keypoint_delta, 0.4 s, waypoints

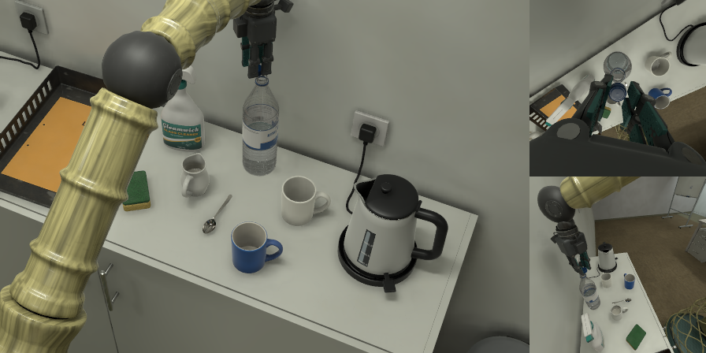R 14 1203 1296, 0 100 -1, 34 -1 -94, 27. Camera 1553, 2 77 63, 100 -3 0

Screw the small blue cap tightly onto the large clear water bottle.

R502502507509500477491500528
